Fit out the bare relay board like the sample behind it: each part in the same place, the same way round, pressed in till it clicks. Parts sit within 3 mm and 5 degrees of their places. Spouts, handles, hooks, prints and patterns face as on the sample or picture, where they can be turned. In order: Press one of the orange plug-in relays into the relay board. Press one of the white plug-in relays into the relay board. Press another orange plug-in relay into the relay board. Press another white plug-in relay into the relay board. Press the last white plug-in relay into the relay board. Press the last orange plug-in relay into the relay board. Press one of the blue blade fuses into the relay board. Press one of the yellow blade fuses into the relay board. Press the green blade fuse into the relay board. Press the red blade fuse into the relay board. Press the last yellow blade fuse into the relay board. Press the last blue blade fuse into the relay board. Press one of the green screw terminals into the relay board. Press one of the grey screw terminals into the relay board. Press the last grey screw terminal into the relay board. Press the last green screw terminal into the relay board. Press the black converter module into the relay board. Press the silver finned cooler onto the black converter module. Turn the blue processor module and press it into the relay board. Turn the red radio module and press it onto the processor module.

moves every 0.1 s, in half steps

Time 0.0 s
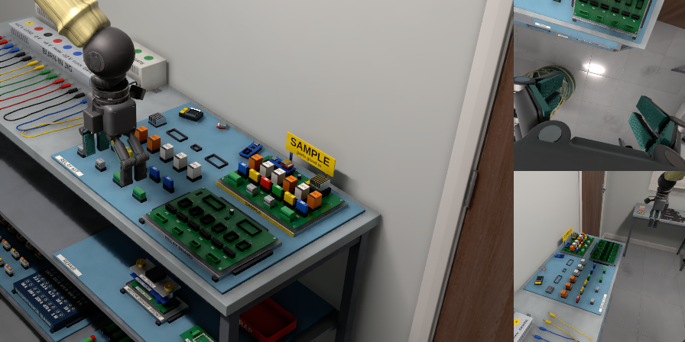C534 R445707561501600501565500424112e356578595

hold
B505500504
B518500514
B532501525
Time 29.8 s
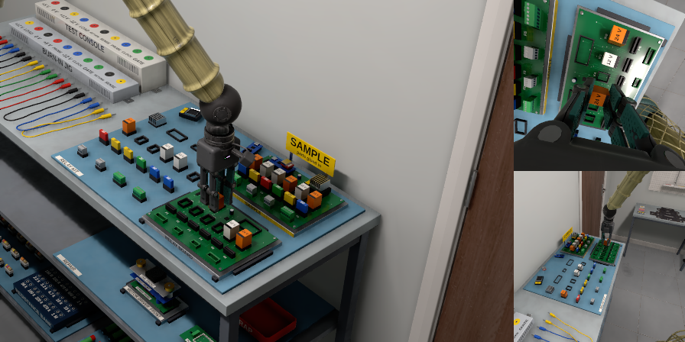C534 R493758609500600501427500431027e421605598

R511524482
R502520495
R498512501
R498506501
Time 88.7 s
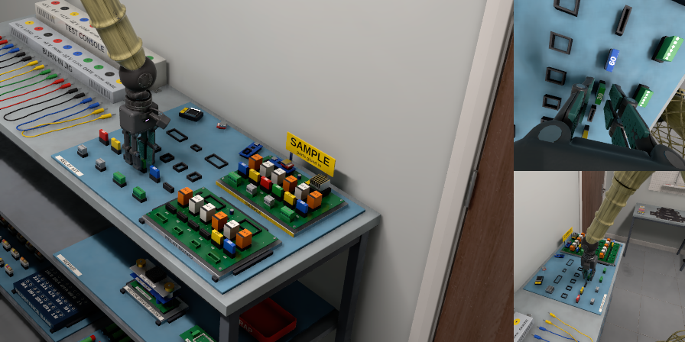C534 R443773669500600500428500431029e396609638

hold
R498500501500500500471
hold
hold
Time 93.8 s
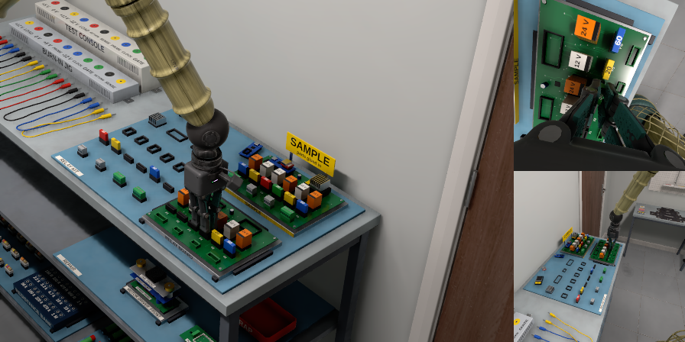C534 R486766600500600500427500432008e426606587

R499530503
R498532501
R498532501
R498534501
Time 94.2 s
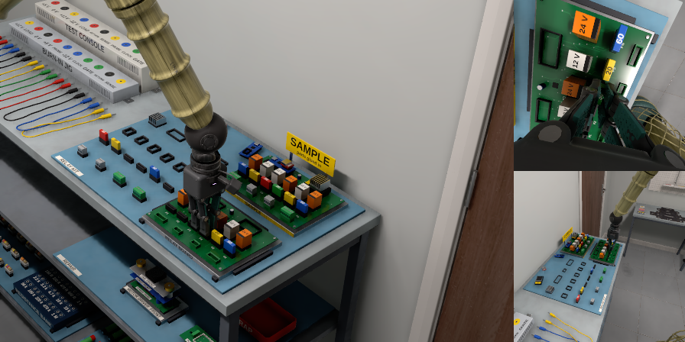C534 R486768600501600500427501432008e427608587

R498540501
hold
hold
R498520501
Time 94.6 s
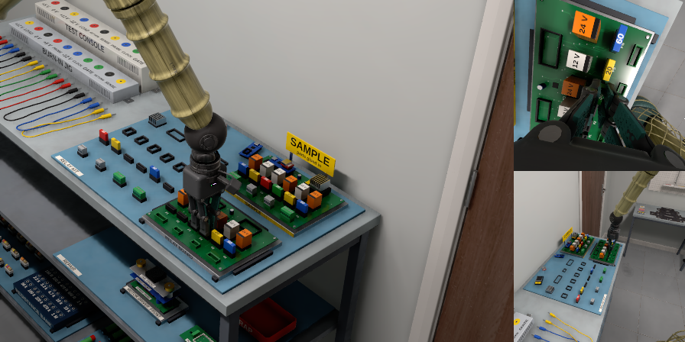C534 R486768600501600500427501432008e427608587

R498500501
R499496503
R499494503
hold
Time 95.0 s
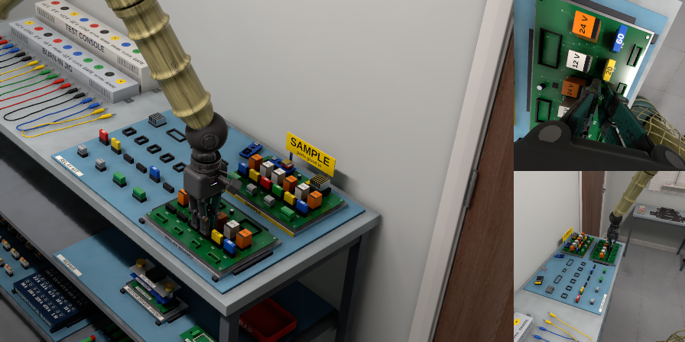C534 R486768600501600500427500432008e426607588

hold
R499494503501498502510
R499494503500498500508
hold
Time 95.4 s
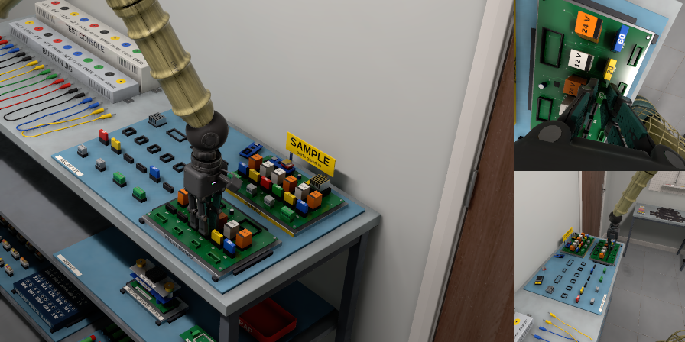C534 R486767601501600500428500431016e426607588

hold
R500490500
R500474500
R489462512
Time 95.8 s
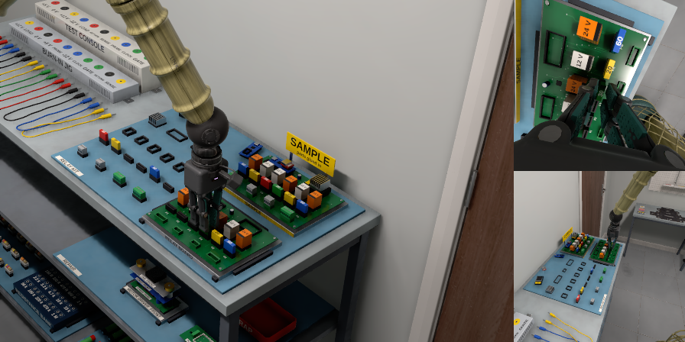C534 R486764601500600500428500431016e425605587

R475464532
R460476556500500500513
R446490576e467484545
R437498587
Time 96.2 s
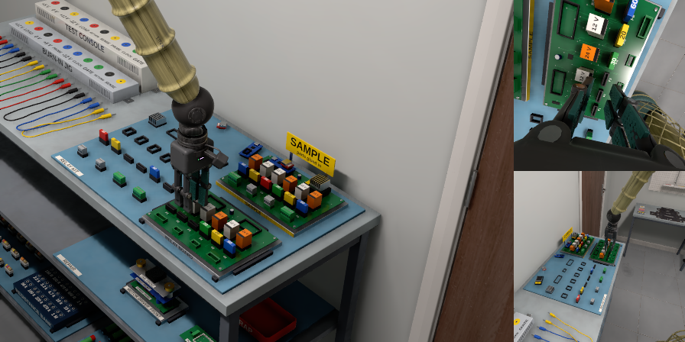C534 R477760614500600500428500431029e418600594

R433498593
R431498594
R433498593
R434500591
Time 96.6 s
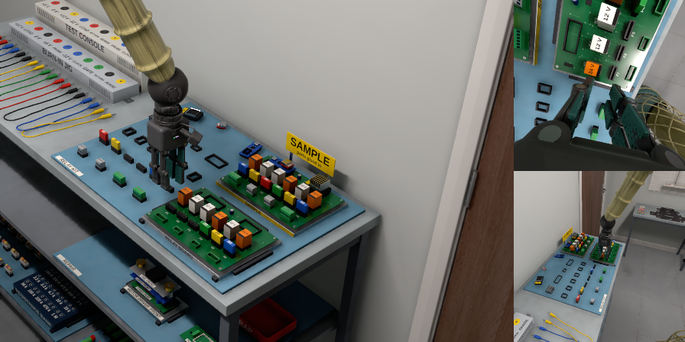C534 R462759633501600499428500431029e408598609

R434500591
R435500592
R435498592
R435498592e454500552
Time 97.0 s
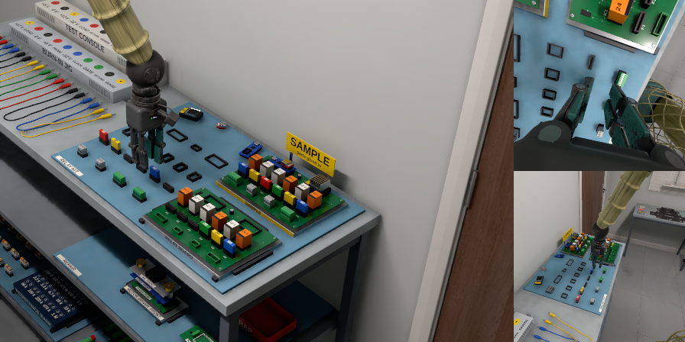C534 R448759653500600499428500431029e397598623

R434500591
R434500591
R435500592
R433498593
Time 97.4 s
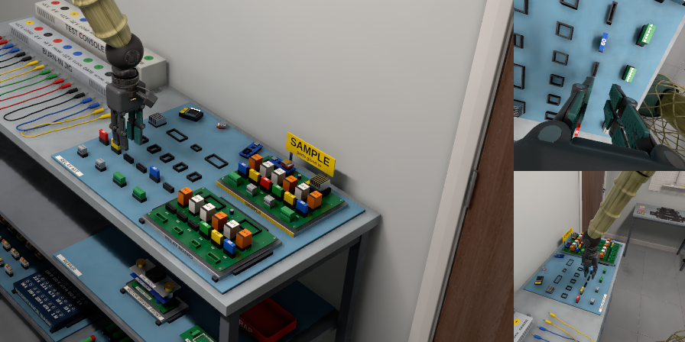C534 R433760673500600499428500431029e385599636

R434500591
R435500588
R437500587
R446504576
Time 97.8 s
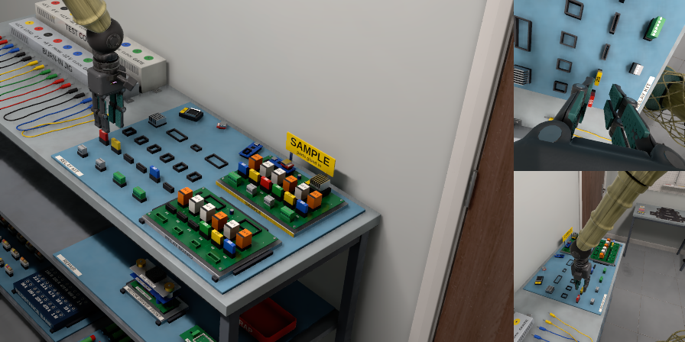C534 R419760691500600499428500431029e371602647

R459510559
R474516536
R489518517
R497516503
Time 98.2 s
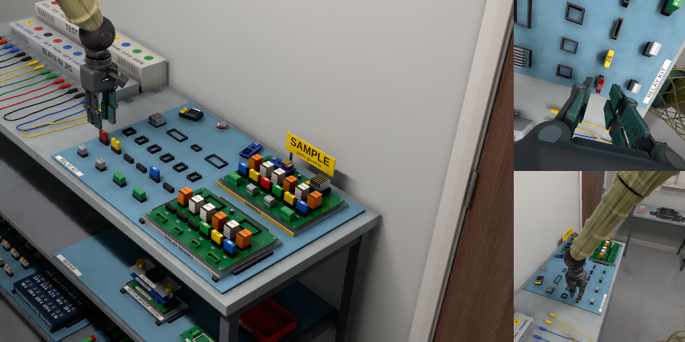C534 R414763698500600499428500431029e366605653

R500510500
R500504500
hold
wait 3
R501500497
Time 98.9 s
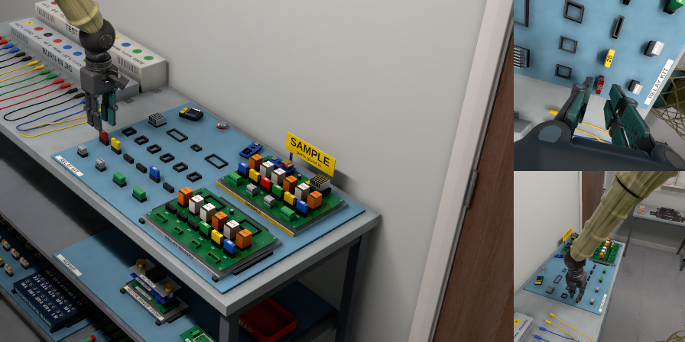C534 R414764698500600500428500431029e367606653

hold
hold
R500500500
hold
hold
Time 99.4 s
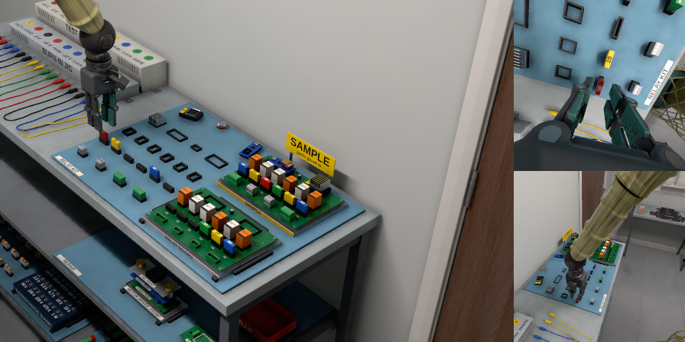C534 R415764698500600500428500431029e368606653

R500518500
R498534501
R498538501
R500530500
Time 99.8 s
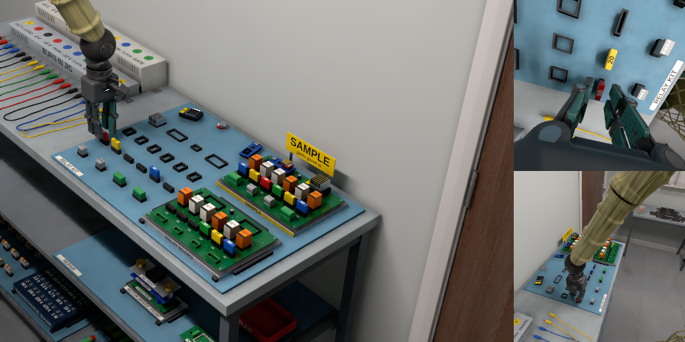C534 R414771698500600499428499431029e370610655

R500518500
R500510500
hold
hold
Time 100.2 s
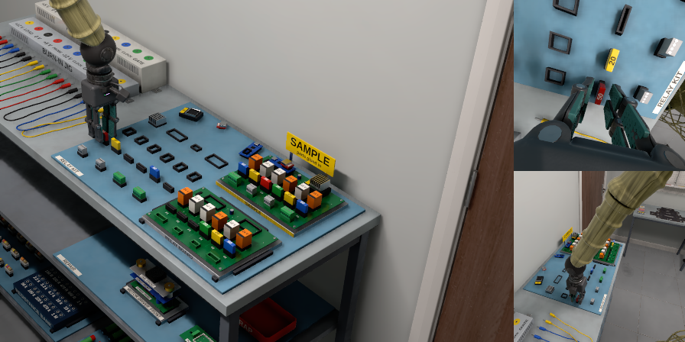C534 R415773698500600500428500431029e371612656

R500498500502500499471
hold
R500500500500500500500
hold
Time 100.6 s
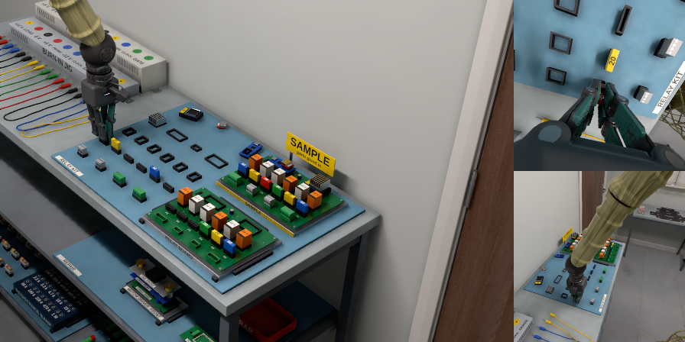C534 R415772698500600500428500431008e371612656

hold
hold
R498496501
R498478501
R499456498e489470481
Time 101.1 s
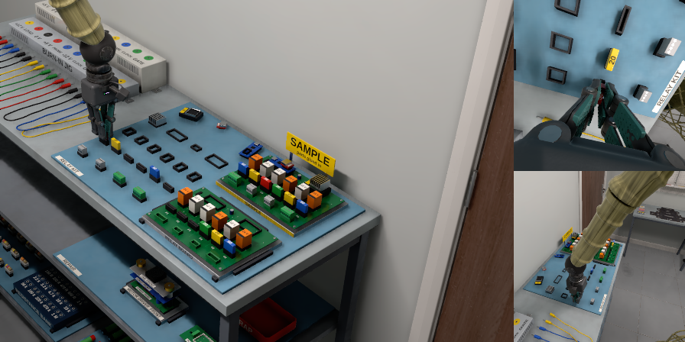C534 R415771698500600500428500431008e370610655

R504436492
R511432483
R527448461
R545470440
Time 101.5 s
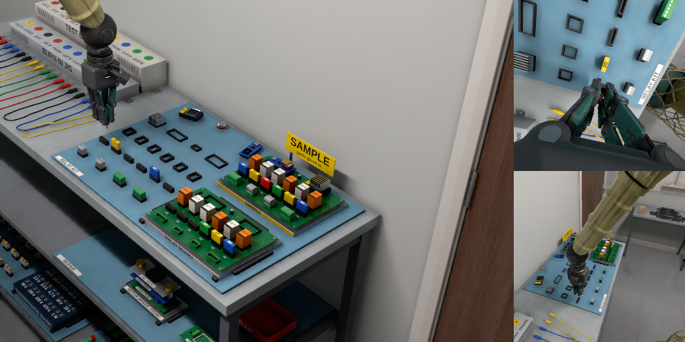C534 R417758694501600500428501431008e368601648

R555488422
R560496411
R563498408
R563498408
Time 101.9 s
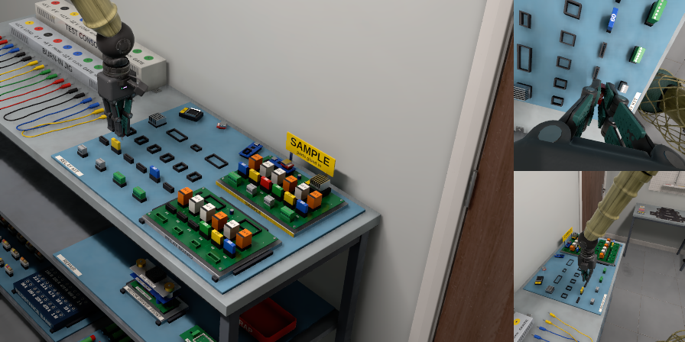C534 R430756676500600501428500431008e380597637

R562500409
R564502410e557494444
R563500408e556496442
R562500409e552496442
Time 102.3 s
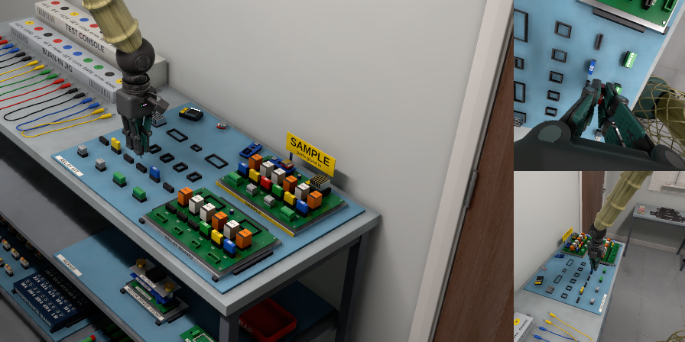C534 R444756656500600501428500431008e393595625

R562500409
R562500411
R564498410
R564498410
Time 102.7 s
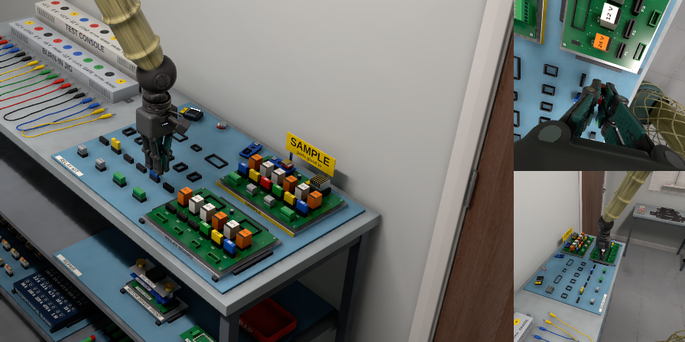C534 R458757637500600501428500431008e404595611

R562498409
R560500409
R559502414
R557504419e537512443
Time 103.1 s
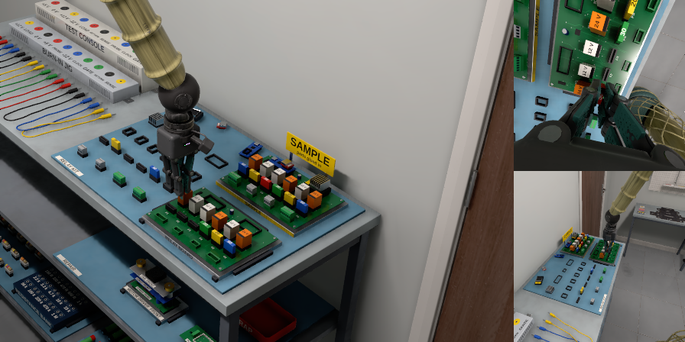C534 R472757618500600501428501431008e413597598

R544510436e534516457
R531518455e527518474
R516520478e520518491
R502518495e513514502
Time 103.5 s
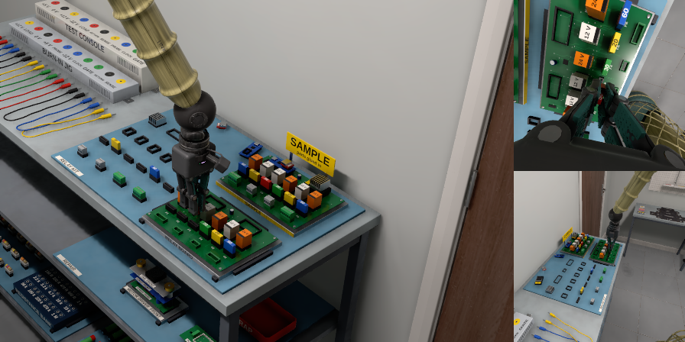C534 R479760607500600500428500431008e419600590

R499512503e506508506
Re505506502
R498502501
hold
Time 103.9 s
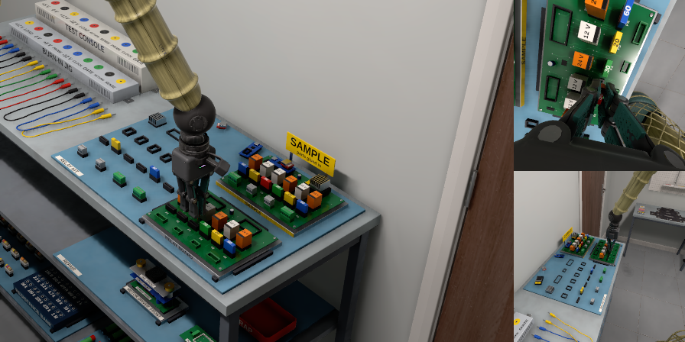C534 R479762607500600500428501431008e420601591

hold
hold
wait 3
R499498503
hold
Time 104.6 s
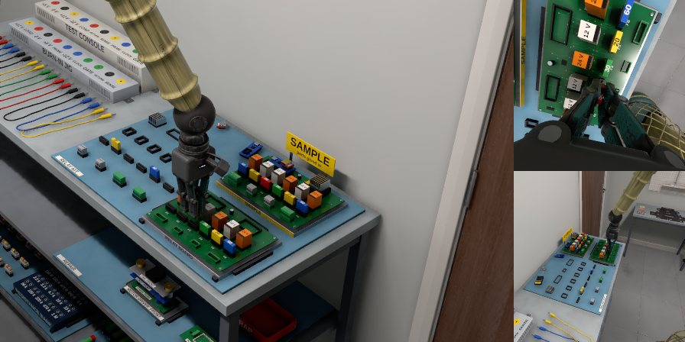C534 R479762608500600500428501431008e420601591

hold
hold
R500512500500502500500
R500524500
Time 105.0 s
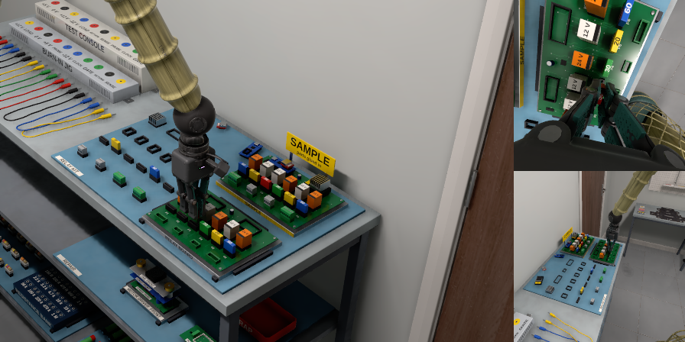C534 R479764608500600500427500432008e421602591

R501522502
R500510506
R497506503
R496506499
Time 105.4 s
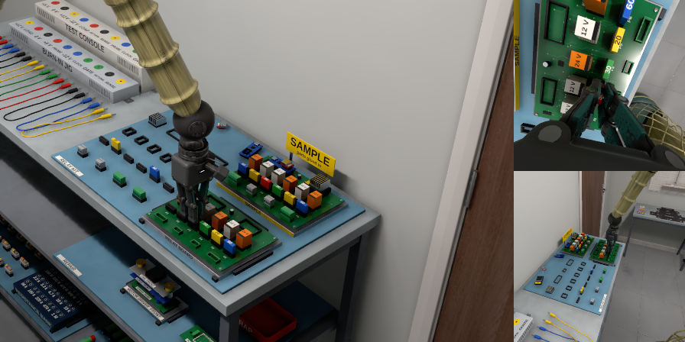C534 R479765608501600500427501432008e422604593

R497506497
R500506494
R503506497
R506508500
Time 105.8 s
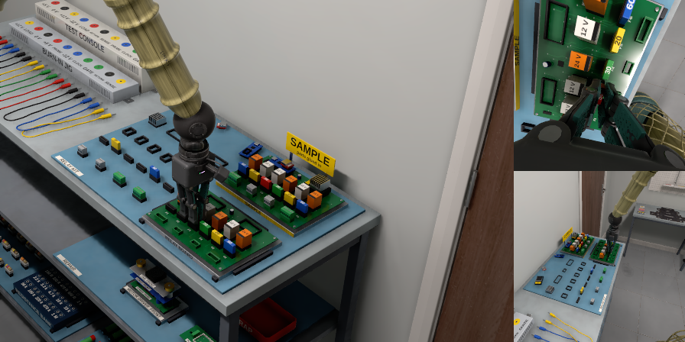C534 R479766607500600501427500432008e422604591

R503520503
R501532502
R498532501
R500534500
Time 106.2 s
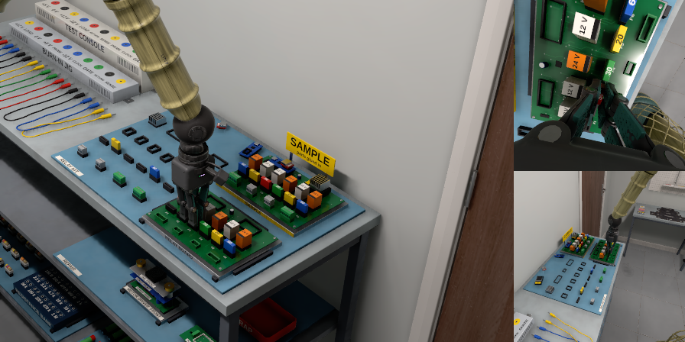C534 R479768608501600500427501432008e424606593

R500536500
R500540500
R500542500
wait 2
R500520500
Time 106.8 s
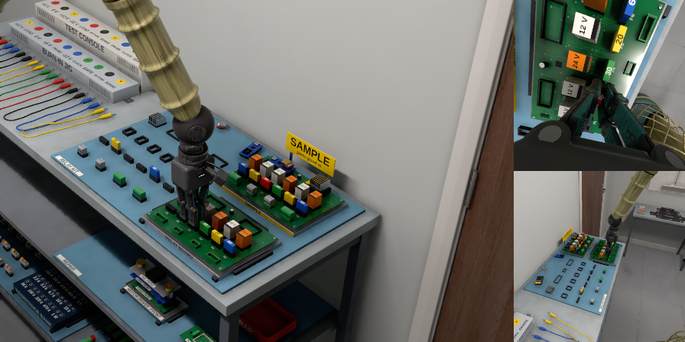C534 R479768608501600500427501432008e424606593

R500500500
R500496500
hold
R501494502
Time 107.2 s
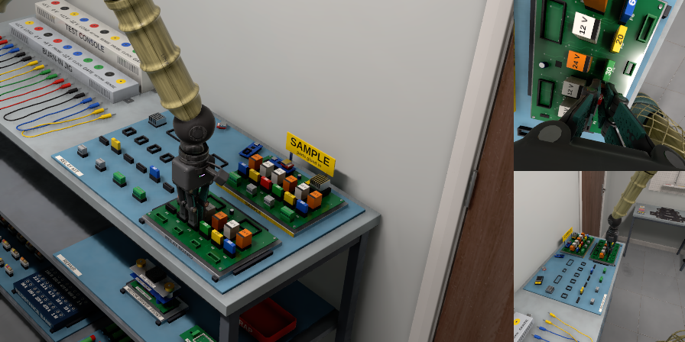C534 R479768608500600500427500432008e423605593

hold
hold
hold
R500494500500500500510
R500494500500500500508
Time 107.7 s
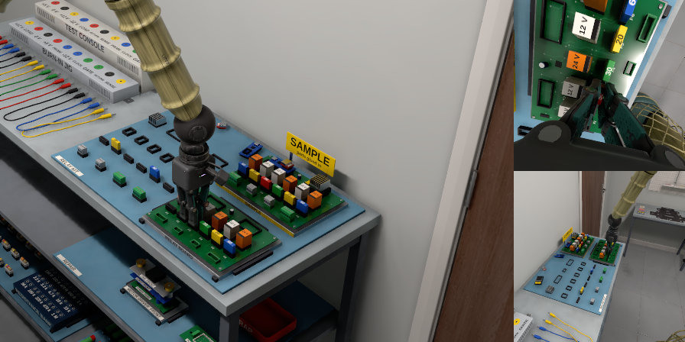C534 R479768608500600500427500432008e423605593

hold
hold
R498492501
R499474503
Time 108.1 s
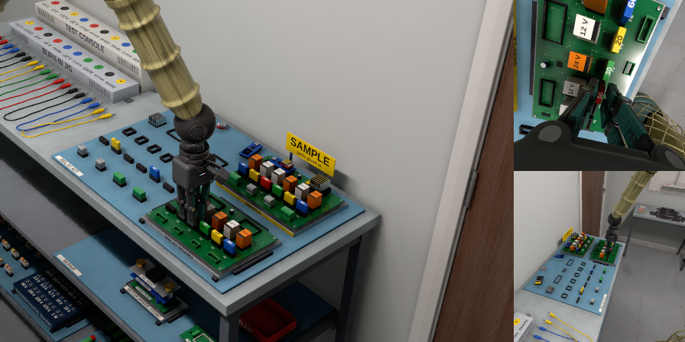C534 R479766607500600500427500432016e423604592

R490464514
R474466534
R458478561500500500513
R445490580e463486553
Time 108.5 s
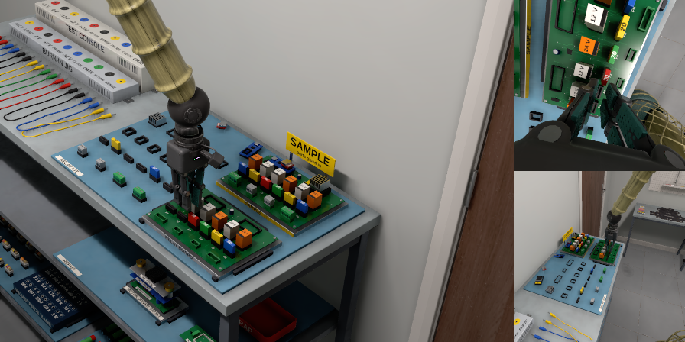C534 R476760612500600500427501432016e416599597

R438498591e460492562
R435500594e457494566
R435500594e457496566
R436498596e456496564
